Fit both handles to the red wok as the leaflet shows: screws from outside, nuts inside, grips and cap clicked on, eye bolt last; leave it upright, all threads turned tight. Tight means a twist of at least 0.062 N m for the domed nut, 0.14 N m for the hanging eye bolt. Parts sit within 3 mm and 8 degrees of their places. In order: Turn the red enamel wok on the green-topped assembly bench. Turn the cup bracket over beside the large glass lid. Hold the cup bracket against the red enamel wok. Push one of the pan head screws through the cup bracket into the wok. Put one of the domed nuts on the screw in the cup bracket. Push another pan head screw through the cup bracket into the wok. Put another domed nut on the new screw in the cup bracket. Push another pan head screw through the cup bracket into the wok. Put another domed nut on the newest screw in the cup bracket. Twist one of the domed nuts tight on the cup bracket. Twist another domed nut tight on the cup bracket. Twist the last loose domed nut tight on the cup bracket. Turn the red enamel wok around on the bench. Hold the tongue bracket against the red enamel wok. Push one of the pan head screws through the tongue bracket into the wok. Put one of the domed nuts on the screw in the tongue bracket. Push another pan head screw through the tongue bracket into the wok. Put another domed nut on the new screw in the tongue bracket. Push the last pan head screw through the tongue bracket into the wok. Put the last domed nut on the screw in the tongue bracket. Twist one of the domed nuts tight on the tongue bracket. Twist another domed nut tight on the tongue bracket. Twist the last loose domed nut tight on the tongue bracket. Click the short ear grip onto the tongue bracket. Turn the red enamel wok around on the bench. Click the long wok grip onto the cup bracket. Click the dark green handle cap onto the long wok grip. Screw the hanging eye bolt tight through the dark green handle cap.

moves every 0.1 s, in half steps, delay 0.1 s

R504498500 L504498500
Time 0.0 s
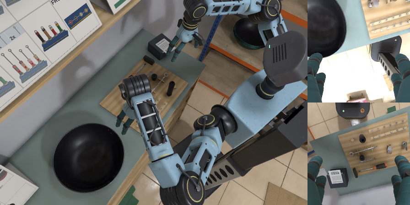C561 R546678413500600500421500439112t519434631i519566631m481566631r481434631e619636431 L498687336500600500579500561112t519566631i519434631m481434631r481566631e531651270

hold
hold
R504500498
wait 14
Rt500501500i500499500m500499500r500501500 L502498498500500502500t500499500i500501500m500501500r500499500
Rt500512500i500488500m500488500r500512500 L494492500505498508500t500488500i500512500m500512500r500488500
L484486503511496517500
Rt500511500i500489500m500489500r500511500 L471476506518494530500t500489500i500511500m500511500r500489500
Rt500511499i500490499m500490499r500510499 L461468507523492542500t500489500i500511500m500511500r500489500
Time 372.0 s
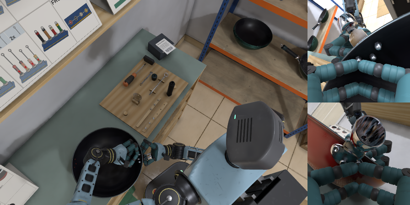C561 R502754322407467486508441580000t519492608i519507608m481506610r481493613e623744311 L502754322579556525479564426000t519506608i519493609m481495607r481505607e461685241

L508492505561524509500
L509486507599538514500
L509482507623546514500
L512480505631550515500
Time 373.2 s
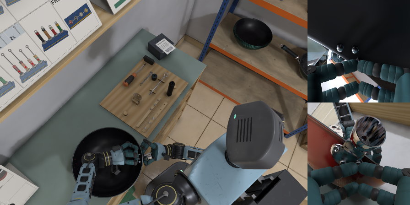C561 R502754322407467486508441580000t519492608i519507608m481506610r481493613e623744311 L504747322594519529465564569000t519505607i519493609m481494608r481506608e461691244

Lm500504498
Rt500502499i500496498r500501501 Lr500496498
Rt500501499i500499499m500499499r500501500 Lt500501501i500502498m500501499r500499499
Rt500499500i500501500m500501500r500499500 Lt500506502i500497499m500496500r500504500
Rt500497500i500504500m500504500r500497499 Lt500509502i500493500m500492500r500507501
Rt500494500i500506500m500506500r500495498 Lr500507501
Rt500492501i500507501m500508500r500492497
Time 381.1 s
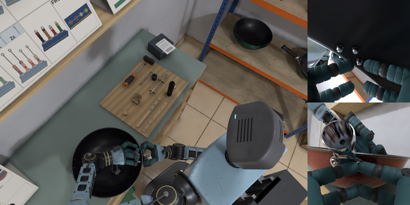C561 R502755319406469482485489598000t519492609i519507609m481504607r481496607e624745316 L505747322594519529466563569011t519514609i519486609m481486609r481514609e461691245

Rt500497500i500504500m500503500r500497500
Rt500494500i500506500m500505499r500495499
Rt500493500i500507500m500507500r500493500
Rt500496500r500494501
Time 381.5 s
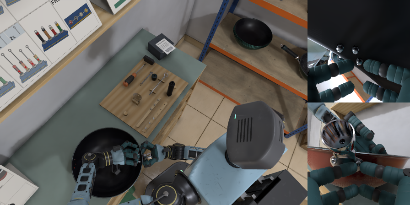C561 R502755319406469482485489598004t519490609i519510609m481508608r481492608e624745316 L505747322594519529466563569011t519514609i519486609m481486609r481514609e461691245

hold
Rm500502501
Rr500498501
hold
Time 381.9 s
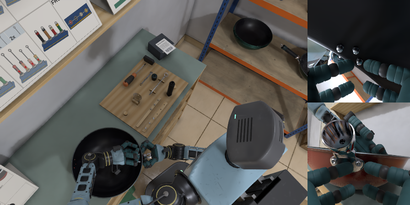C561 R502755319406469482485489598013t519486609i519515609m481513609r481487609e624745316 L505747322594519529466563569011t519514609i519486609m481486609r481514609e461691245

Rm500501500
hold
hold
hold
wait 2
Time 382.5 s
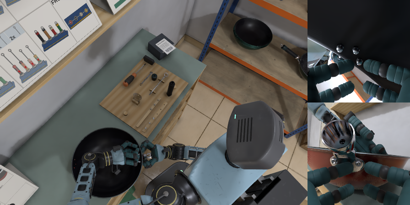C561 R502755319406469482485489598013t519486609i519515609m481514609r481485609e624745316 L505747322594519529466563569011t519514609i519486609m481486609r481514609e461691245

L500500500494498500500
R506500500e504504506 L488500501462482497500
R510502501 L474500502424464494500
R518506499502502500500 L474506502394450491500
R522508498506506498500 L480514498382446492500
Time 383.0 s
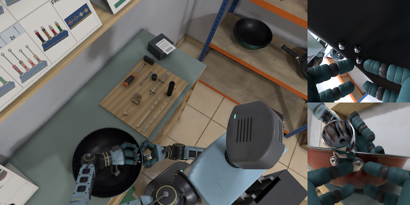C561 R503755319406469482485489598013t519486609i519515609m481514609r481485609e625745316 L503747322592522533462574555011t519514609i519486609m481486609r481514609e461690243

R525514492516518495500 L488520495378446492500
R523516484525528490500 L493522491376448492500
R518516481527532488500 L493522489376450490500
R514514481525530488500 L495522486377452488500
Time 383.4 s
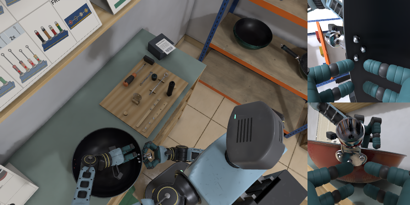C561 R506757318405473487492482598013t519486609i519515609m481514609r481485609e628744312 L500750322583542537460591486011t519514609i519486609m481486609r481514609e463686237

R507510489517520493500 L495520482377452484500
L498518480377452482500e488494529
L500516476379450480500e487494533
L502514476379450480500
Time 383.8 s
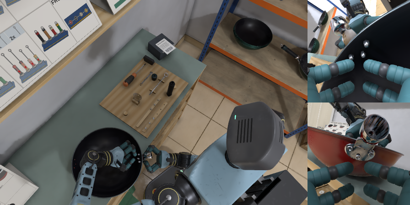C561 R507759316402478497503472596013t519486609i519515609m481514609r481485609e629740303 L499754319579556526476567430011t519514609i519486609m481486609r481514609e462685239

L504510472381450480500
R504498498 L504506474387454481500
L504504480417466485500
hold
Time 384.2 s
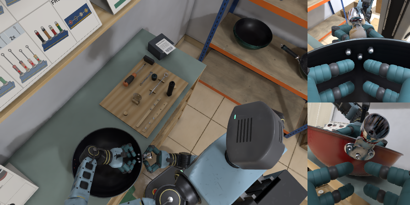C561 R507759316402478498504471596013t519486609i519515609m481514609r481485609e629740303 L499756314582557508508502400011t519514609i519486609m481486609r481514609e460685245

hold
L504498498
hold
hold
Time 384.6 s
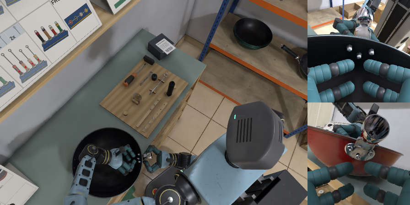C561 R507759316402478497504471596013t519486609i519515609m481514609r481485609e629740303 L499756313583555503516481403011t519514609i519486609m481486609r481514609e459685247

hold
hold
hold
hold
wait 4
